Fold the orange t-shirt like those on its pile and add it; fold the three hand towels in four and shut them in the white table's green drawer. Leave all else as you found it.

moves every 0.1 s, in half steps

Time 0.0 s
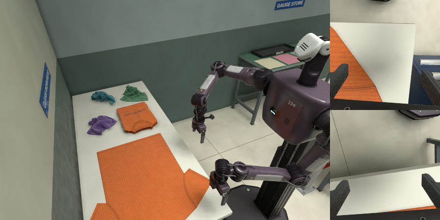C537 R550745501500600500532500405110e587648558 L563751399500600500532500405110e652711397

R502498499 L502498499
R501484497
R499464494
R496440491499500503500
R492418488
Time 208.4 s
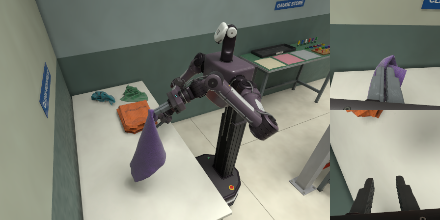C537 R475734518436576497576564503033e520706609 L486637429412542479477500597003e601644412

hold
hold
hold
hold
hold
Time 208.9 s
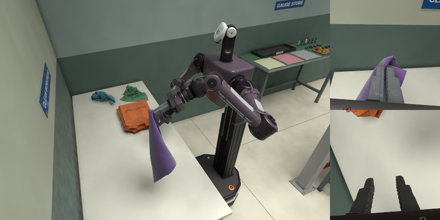C537 R475734518436577497577564503033e521706609 L486637429412542479477500597003e601644412

hold
hold
hold
hold
hold
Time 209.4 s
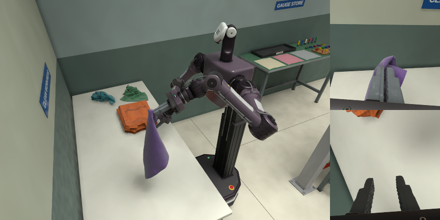C537 R475734518436577497577564503033e521706609 L485637429412542479477500597003e601644412

hold
hold
hold
hold
hold
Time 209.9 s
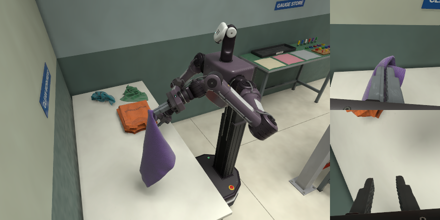C537 R475734518436577497577564503033e521706609 L485637429412542479477500597003e601644412

hold
hold
hold
hold
hold
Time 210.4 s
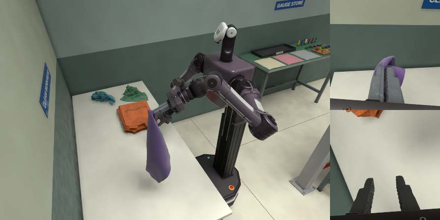C537 R475734518436577497577564503033e521706609 L485637429412542479477500597003e601644412

hold
hold
hold
hold
hold
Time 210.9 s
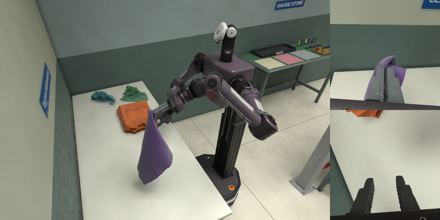C537 R475734518436577497577564503033e521706609 L485637429412542479477500597003e601644412

hold
hold
hold
hold
R503494501497494504503
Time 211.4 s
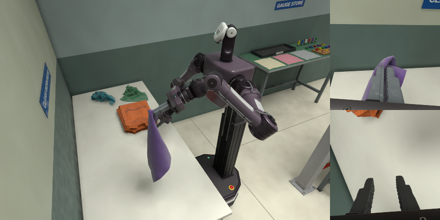C537 R475734518436576497576564503033e521706609 L485637429412542479477500597003e601644412

R505488497495488509507
R508482494492482515500
R510478493488478517511
R511476490488476517500
R513478490489474519505
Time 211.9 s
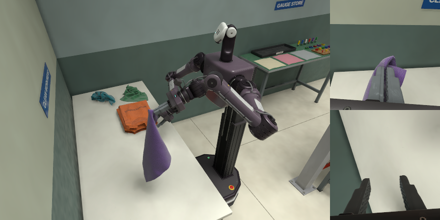C537 R477729516428565477565576511049e511694618 L485637429412542479477500597003e601644412

R512480492490476516500
R512482492491478513500
R515484491491480513504e451400490
R513482494491480513500e453396476
R514484496491480513504e462400462
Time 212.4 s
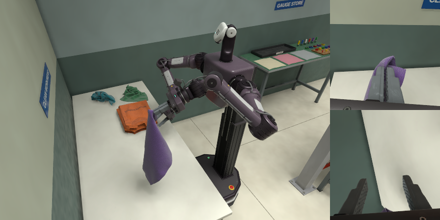C537 R480724513426552457551585515057e495664617 L485637429412542479477500597003e601644412

R514484496492480515500e465404439
R514482496491478518505e474422426
R514480496491476518500e488482461
R514478498489476519504e504532503
R515476499487476519500e508536521
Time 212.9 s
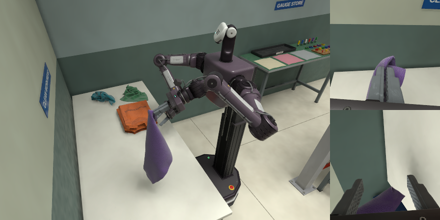C537 R483718511431535436533593516066e490651605 L485637429412542479477500597003e601644412

R517476499487476519505e509528529
R518478496489476519500e511524532
R517478494489476519504e512518534
R517476494489476519500e512510534
R519478493489476519500e510506531
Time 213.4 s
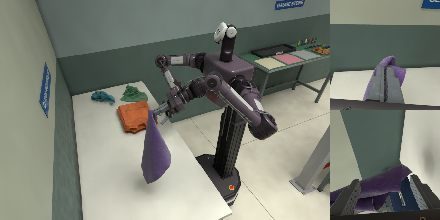C537 R488712509443516419512599512075e493657614 L485637429412542479477500597003e601644412

R516480497490478516500e509502524
R513486499492484511500e505498515
R509492500495490504500e503498507
R504496500499496503503
hold
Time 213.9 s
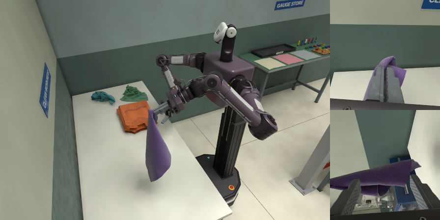C537 R490709508451509413504600508075e494657618 L485637429412542479477500597003e601644412

hold
hold
hold
hold
hold
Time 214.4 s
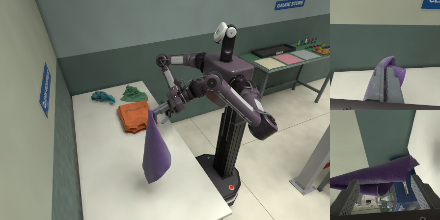C537 R490709508451509413504600508078e494657618 L485637429412542479477500597003e601644412

hold
R503500501
R502500499
hold
hold
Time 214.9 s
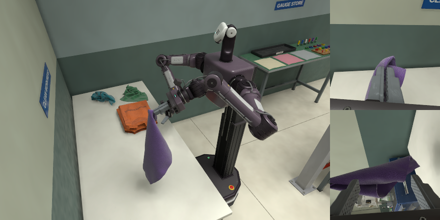C537 R490709508451509413504600508078e494657618 L485637429412542479477500597003e601644412

hold
hold
hold
hold
hold
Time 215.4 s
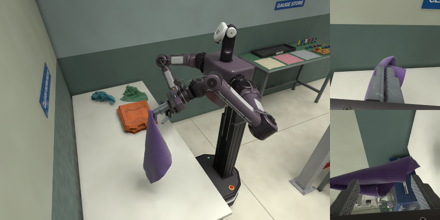C537 R490709508451509413504600508078e494657618 L485637429412542479477500597003e601644412

hold
hold
hold
hold
hold
